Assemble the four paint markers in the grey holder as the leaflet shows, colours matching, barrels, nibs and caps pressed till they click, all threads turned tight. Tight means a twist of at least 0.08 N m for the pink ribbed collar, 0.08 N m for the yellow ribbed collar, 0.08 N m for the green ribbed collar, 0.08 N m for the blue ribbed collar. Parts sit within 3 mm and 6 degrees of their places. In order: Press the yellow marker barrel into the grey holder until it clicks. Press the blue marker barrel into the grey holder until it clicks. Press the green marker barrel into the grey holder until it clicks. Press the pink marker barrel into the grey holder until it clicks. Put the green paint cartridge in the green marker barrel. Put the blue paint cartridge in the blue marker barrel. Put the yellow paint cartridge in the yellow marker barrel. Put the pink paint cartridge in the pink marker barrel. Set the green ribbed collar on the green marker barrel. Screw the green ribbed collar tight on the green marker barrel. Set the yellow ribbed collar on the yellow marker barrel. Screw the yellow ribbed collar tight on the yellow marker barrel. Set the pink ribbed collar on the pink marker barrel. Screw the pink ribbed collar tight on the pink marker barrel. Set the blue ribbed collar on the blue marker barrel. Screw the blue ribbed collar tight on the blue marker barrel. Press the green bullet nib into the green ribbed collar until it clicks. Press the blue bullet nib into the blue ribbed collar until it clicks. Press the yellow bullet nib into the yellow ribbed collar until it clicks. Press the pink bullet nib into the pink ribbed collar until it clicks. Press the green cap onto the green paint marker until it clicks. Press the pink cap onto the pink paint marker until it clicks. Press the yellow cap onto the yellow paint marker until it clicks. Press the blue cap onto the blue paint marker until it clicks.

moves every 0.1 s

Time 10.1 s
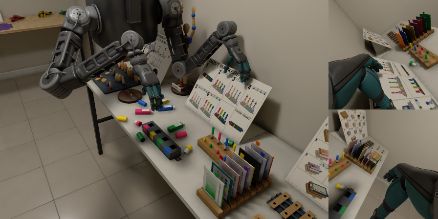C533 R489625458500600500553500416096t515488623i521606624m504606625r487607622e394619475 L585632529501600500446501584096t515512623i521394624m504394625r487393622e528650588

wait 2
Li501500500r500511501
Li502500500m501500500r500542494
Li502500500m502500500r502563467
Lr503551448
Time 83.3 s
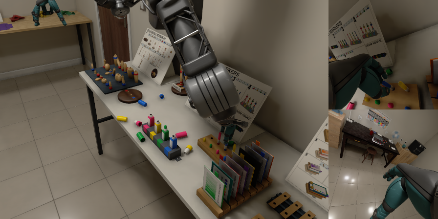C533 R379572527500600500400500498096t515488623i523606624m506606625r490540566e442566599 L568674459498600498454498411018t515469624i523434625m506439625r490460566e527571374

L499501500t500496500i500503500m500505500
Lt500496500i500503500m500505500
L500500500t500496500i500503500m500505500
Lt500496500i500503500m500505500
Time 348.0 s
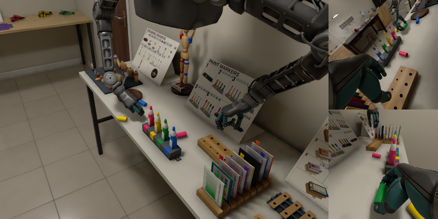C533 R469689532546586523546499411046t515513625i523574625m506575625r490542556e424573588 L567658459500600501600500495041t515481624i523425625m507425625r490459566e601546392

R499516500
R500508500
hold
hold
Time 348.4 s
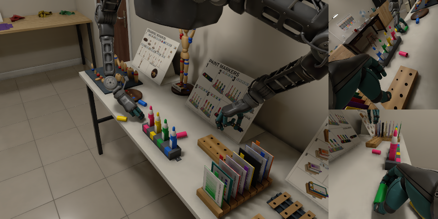C533 R469693532545586523546500411046t515513625i523574625m506575625r490542556e426576586 L567658459500600501600500495041t515481624i523425625m507425625r490459566e601546392

hold
R499500500500501500500t500507500i500498500m500497500
Rt501500500i500499500m500499500
Rt500498500i500502500m500502500
R500499500t500496500i500504500m500504500
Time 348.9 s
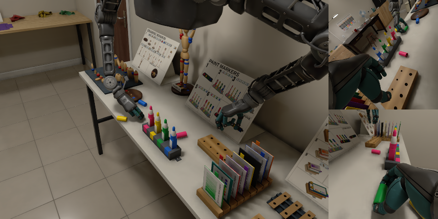C533 R468693532545586523545500411049t516511625i523574625m506576626r490542556e426576587 L567658459500600501600500495041t515481624i523425625m507425625r490459566e601546392

R500493500t500491500i500514500m500512500r500499503
R500487500500499500500t499490500i500515500m500513500r500499505
R500483501t500495500r500499507
R501482500500497501500i500504500r500499506
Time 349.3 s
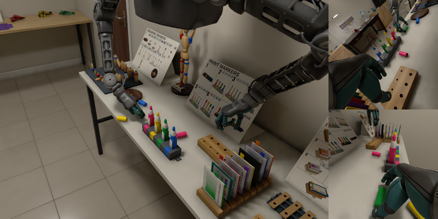C533 R468688532545586523546500411072t515502625i523589625m506590626r490541561e424573588 L567658459500600501600500495041t515481624i523425625m507425625r490459566e601546392

R501485500499491502500r500499505
R501490499497485504500t500501500
R502493499495478505500
R503494501494472507500
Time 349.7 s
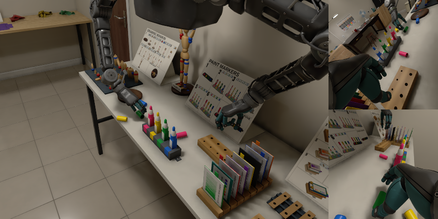C533 R469683532534590528564499424072t515503625i523590626m506591626r490540565e419570588 L567658459500600501600500495041t515481624i523425625m507425625r490459566e601546392

R502496501492467507500
R502498502489462507500
R503499502488460506500
R503500502487459504500
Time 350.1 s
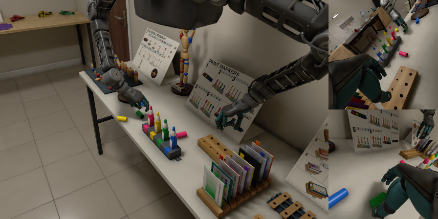C533 R469682533508597525595500469072t515503625i523590626m506591626r490540566e417573584 L567658459500600501600500495041t515481624i523425625m507425625r490459566e601546392

R501501502487460501500
R500501503488463500500
R500502503490469499500
R500502502492475498500
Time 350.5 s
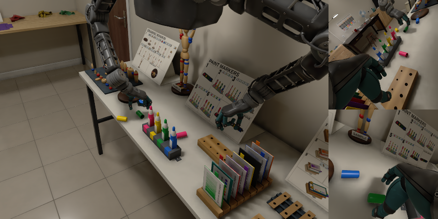C533 R468683534498600507597501524072t515503625i523590626m506591626r490540566e416575579 L567658459500600501600500495041t515481624i523425625m507425625r490459566e601546392

R500502501494481498500
R500502501496486498500
R500504501498492499500
R500507500
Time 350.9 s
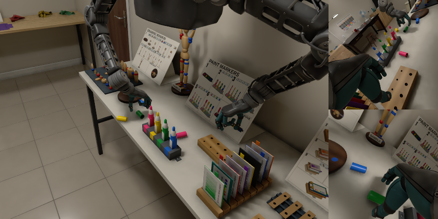C533 R468684534499600500589501545072t515503625i523590626m506591626r490540566e415577577 L567658459500600501600500495041t515481624i523425625m507425625r490459566e601546392

R500505500
R500502500500500500500
hold
hold
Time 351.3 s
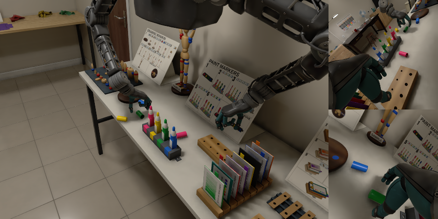C533 R468686534499600500589501545072t515503625i523590626m506591626r490540566e416578577 L567658459500600501600500495041t515481624i523425625m507425625r490459566e601546392

R500504500500499500500t500503500i500496500m500495500
R499508501500497500500
R499511501500496500500t500503500i500496500m500495500
R500513501500496499500t499503500i500496500m500495500
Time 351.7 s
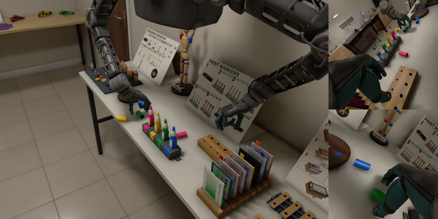C533 R468689534499600500587501549065t516506625i523586626m506586626r490540566e417579575 L567658459500600501600500495041t515481624i523425625m507425625r490459566e601546392

R500513501500496499500t499503500i500496500m500495500
R500510500500497500500t500503500i500496500m500495500
R499505501500498500500t500503500i500496500m500494500
Rt500503500i500495500m500494500
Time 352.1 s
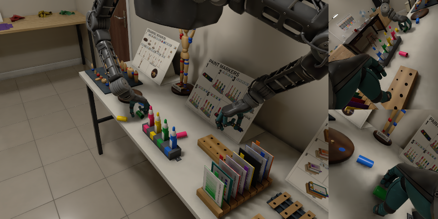C533 R468693534500600500585500553055t515510625i523581626m506578626r490540566e418582573 L567658459500600501600500495041t515481624i523425625m507425625r490459566e601546392

R500500500t500504500i500495500m500494500
Rt500504500i500495500m500494500
Rt500504500i500495500m500494500
Rt500504500i500495500m500494500
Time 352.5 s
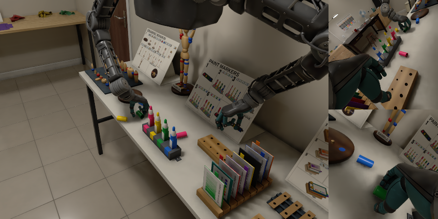C533 R468693534500600500585500553043t515514625i523574626m506571626r490540566e418582573 L567658459500600501600500495041t515481624i523425625m507425625r490459566e601546392

Rt500504500i500494500m500494500
Rt500505500i500494500m500494500
Rt500505500i500494500m500494500
Rt500506500i500494500m500494500
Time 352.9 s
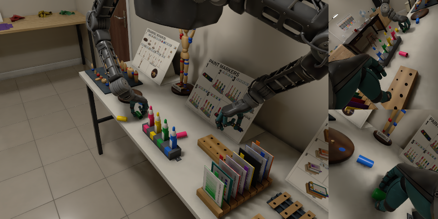C533 R468693534500600500585500553030t515520625i523567626m506563626r490540566e418582573 L567658459500600501600500495041t515481624i523425625m507425625r490459566e601546392

Rt500506500i500494500m500494500
Rt500506500i500494500m500494500
Rt500501500i500494500m500499500
R500499501i500494500m500499499
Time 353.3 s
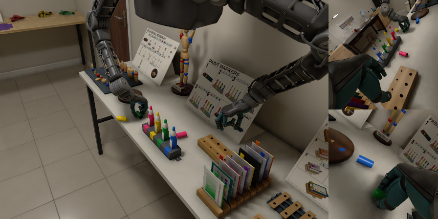C533 R468693534500600500585500553023t515522625i524560626m506560626r490540566e418582573 L567658459500600501600500495041t515481624i523425625m507425625r490459566e601546392

R500494500t500505499i500498499m500496498
R500487500t501517496i499495498m500492497r500501499
R499480499501502501500t502528492i498491496m499488495r500500497
R498474498503504502500t503533489i498487495m499485493
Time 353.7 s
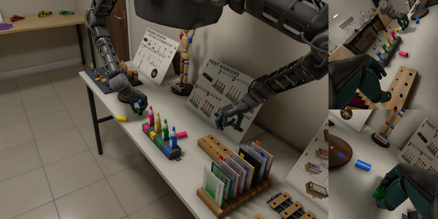C533 R468686534499600501586500551020t515524624i523560625m506559626r490540564e416579575 L567658459500600501600500495041t515481624i523425625m507425625r490459566e601546392

R500467493506508503500r500500497
R503462487509511505500i498486494m499484492r500500497
R508460479513515506500
R513460472516518506500i497487495r500500497
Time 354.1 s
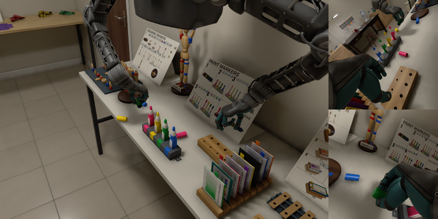C533 R470669528494598517594500534019t515524625i524559625m509559626r490540560e414577576 L567658459500600501600500495041t515481624i523425625m507425625r490459566e601546392

R516462467517519505500
R518465465519519504500r500501497
R519468464521520503500
R519471463522520502500
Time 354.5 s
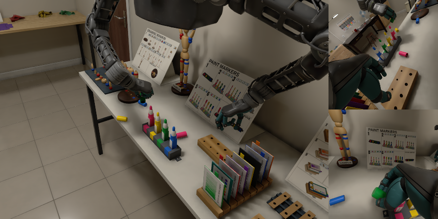C533 R477654514498588547600500505019t515524625i523559625m509559626r490541557e418586566 L567658459500600501600500495041t515481624i523425625m507425625r490459566e601546392

R519475463522520500500t504531489r500501499
R519478462523520498500
R519481462524520497500
R519484462524520495500r499501499
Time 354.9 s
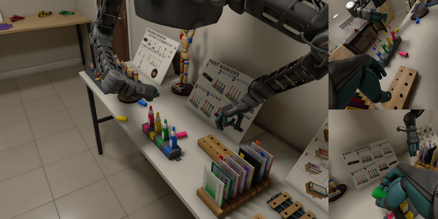C533 R486643498519567572597500475019t516525625i523559625m509559626r490542556e425595552 L567658459500600501600500495041t515481624i523425625m507425625r490459566e601546392

R519488464524521492500
R518492465524521490500
R518497466524520488500
R517503467523520487500
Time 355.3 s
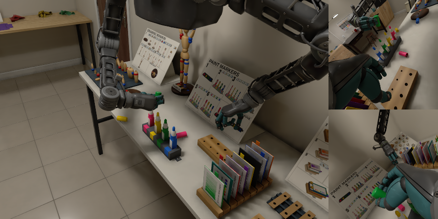C533 R495639483551532580584499446019t516525625i523559625m509559626r489543556e435600542 L567658459500600501600500495041t515481624i523425625m507425625r490459566e601546392

R515510471520518487500
R512516477516515488500
R508521484512512490500
R505523490508509493500
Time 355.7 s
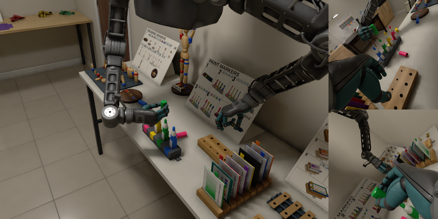C533 R501645473570503571571500430019t516525625i523559625m509559626r489543556e444603534 L567658459500600501600500495041t515481624i523425625m507425625r490459566e601546392

R503519496504505496500
R501514498
R500507500500500500500
R499502500500500500500
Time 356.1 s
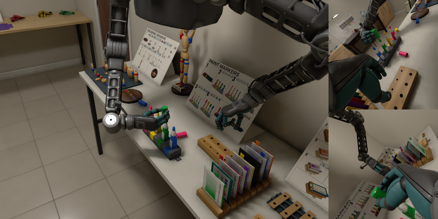C533 R501650472572499569569500428019t516525625i523559625m509559626r489543556e447603530 L567658459500600501600500495041t515481624i523425625m507425625r490459566e601546392

hold
R500500500
hold
R501502499
R501503498
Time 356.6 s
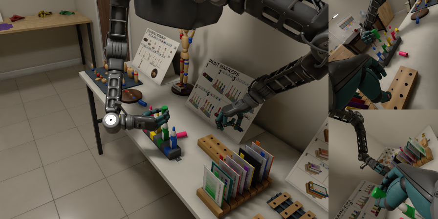C533 R501650472572499569569500428019t516525625i523559625m509559626r489543556e447603529 L567658459500600501600500495041t515481624i523425625m507425625r490459566e601546392

R502503497499500499500
R502504498
R501507499
R500511500
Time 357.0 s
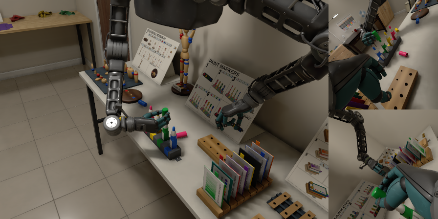C533 R502653471572499569569498428019t516525625i523559625m509559626r489543556e448603526 L567658459500600501600500495041t515481624i523425625m507425625r490459566e601546392

R500514500
R500515500
R500514500
R500513500i498487495m496483492
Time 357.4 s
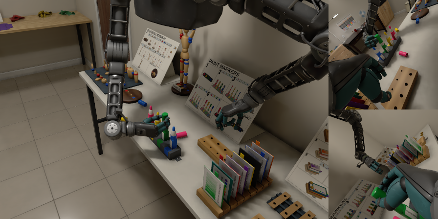C533 R502659471572499569569498428019t516525625i523559625m509559626r489543556e449602520 L567658459500600501600500495041t515481624i523425625m507425625r490459566e601546392

R500510500
R499508500
R499507501500500501500m502486493
R499507501e496497492
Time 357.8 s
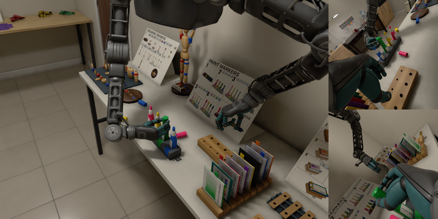C533 R502662471572499569569498428019t516525625i523560625m503559626r489543556e450601516 L567658459500600501600500495041t515481624i523425625m507425625r490459566e601546392

R499506501e495497492
R498506501e497498494
R499506502500500502500t500530490m499484493e498499495
R499507502e498498495
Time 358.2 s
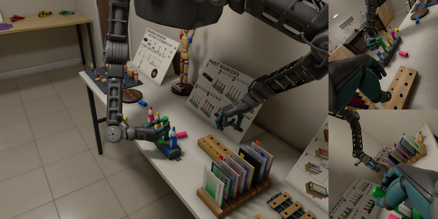C533 R502664471572499569569498428019t519525624i524560625m507559626r489543556e448600513 L567658459500600501600500495041t515481624i523425625m507425625r490459566e601546392

hold
Rt497529490m498483491
hold
hold
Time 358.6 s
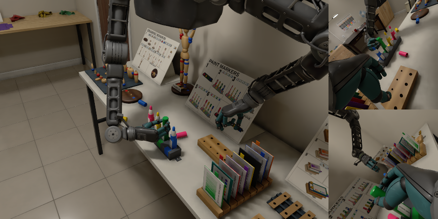C533 R502664471572500569569498428019t520525625i524560625m507560626r489543556e448600512 L567658459500600501600500495041t515481624i523425625m507425625r490459566e601546392

R498502501t497515496i499493498m499491496 L499500501500496500500t500504500i500496500m500495500
R498500500500500500500t500501500i500500501m500500501 L497501502500492500500
R499500500t500498500i500502500m500502500 L493502505500487500500i500496500
R499499500t500496500i500504500m500504500 L488503508500483500500
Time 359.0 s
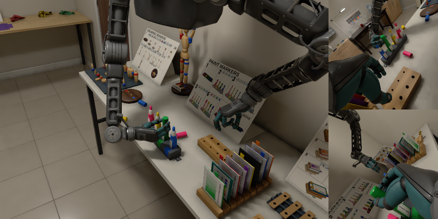C533 R502664471572500569569498428024t520523625i524562626m507562627r489543556e448600512 L565658460500600501599500511049t515485624i523421625m507421625r490459566e602549394

R499494500t499491499i500511499m500514498r500499502 L484504512500479500500
R499487499t497491499i500513499m500515498r501498506 L479506514499475500500
R498479498t496498500i499509500m499510499r501498508 L475507517499471500500e499536530
R497474498499501501500m499502500 L471508520500468500500
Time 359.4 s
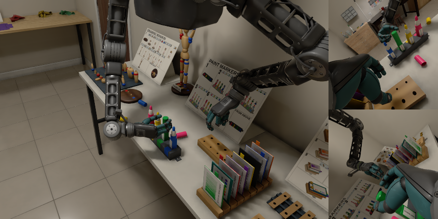C533 R501657470572500569569498428044t517516624i524575626m507576625r490541562e445601519 L555661467500600501587500549049t515485624i523421625m507420625r490459566e603561404

R492472500495504505500t498504500r500500504 L469510520500467500500
R485472502492507509500i500499500r500500503 L470511521500467500500
R475473504489510514500 L469511521500467500500
R467476505485513519500 L469512521499467500500
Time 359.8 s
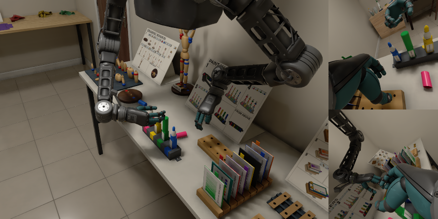C533 R493646471578523558560499420040t516519624i524574626m506575626r490540566e436601539 L542666476499600501552500585049t515485624i523421625m507420625r490459566e600576425

R461480507484514522500 L469514521499467500500
R458484509485515523500 L469515521500467500500e476525554
R457488508486515524500 L470516519500467499500e472521551
R458491509487515526500 L471518518500468499500e469517550
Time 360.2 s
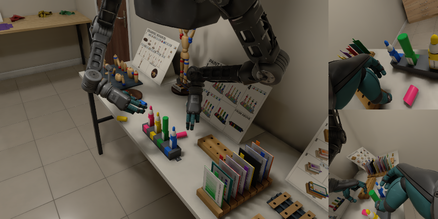C533 R474642474572562531541499409040t515519624i524574626m506575626r490540566e425591564 L529673485499600500504500600049t515485624i523421625m507420625r490459566e590587449

R459493509489515527500 L476519516500471500500e470512544
R459496509491515527500 L481519513500475500500e472508536
R460498508492515527500 L487518509500480500500e476506527
R461499509494515528500 L491518506500485500500
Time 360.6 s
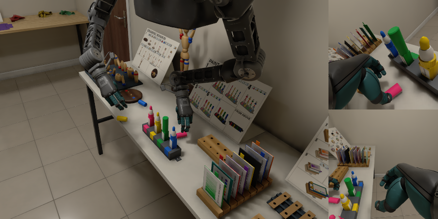C533 R455641477544590508518499402040t515519624i524574626m506575626r490540566e419576581 L521681490499600500469500595049t515485624i523421625m507420625r490459566e578591465

R466500508496514526500 L496516503500491500500
R471501505497512524500 L499512500500496500500
R478502504499510521500 L501507499
R483503503500509517500
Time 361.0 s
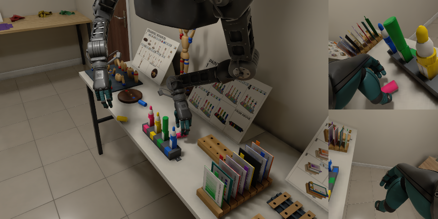C533 R442641479512599499501499400040t515519624i524574626m506575626r490540566e424570590 L520686490499600500463500593049t515485624i523421625m507420625r490459566e574592468

R489503503500507513500
R494502502501505510500
R498501501501503505500
hold
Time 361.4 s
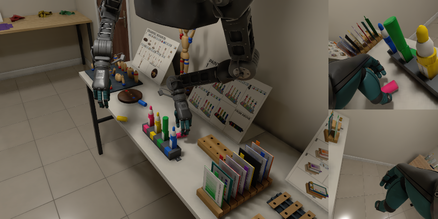C533 R439642480501600499495499400040t515519624i524574626m506575626r490540566e431573592 L521686490499600500463500593049t515485624i523421625m507420625r490459566e574592468

L499500500
hold
L500501500t500495500i500505500m500504500
L500504500t500494500
L500508500i500505500m500504500
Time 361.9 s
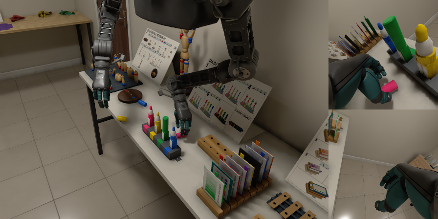C533 R439642480501600499495499400040t515519624i524574626m506575626r490540566e431573592 L520686490499600500464500593043t515481624i523424625m507423625r490459566e574593468

L500511500t500496500i500505500m500504500
L500513501t500497500i500505500m500504500
L500513501t500497500i500505500m500504500
R499500500 L500511500t500497500i500505500m500504500
